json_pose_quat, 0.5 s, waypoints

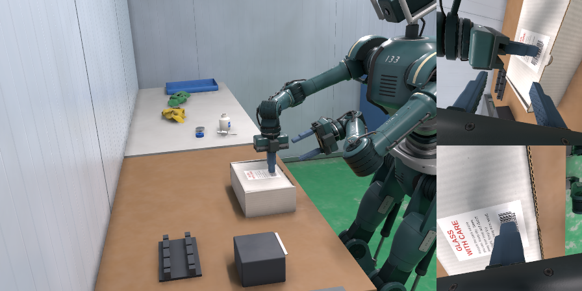R 484 -27 103, 0 2 -100, -100 -3 0, 0. L 396 3 176, 94 3 -34, -34 0 -94, 60. Base. Camera 804 1283 687, -10 -93 -34, -99 13 -6
{"right": {"position": [0.484, -0.027, 0.103], "rotation": [0.004, -0.717, 0.697, 0.007], "gripper": 0.000}, "left": {"position": [0.396, 0.003, 0.176], "rotation": [0.416, -0.586, 0.574, -0.394], "gripper": 0.060}, "base": [0.000, 0.000, 0.000]}

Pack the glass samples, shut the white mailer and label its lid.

{"right": {"position": [0.471, -0.094, 0.181], "rotation": [0.007, -0.719, 0.695, 0.006], "gripper": 0.058}, "left": {"rotation": [0.417, -0.584, 0.573, -0.396]}}
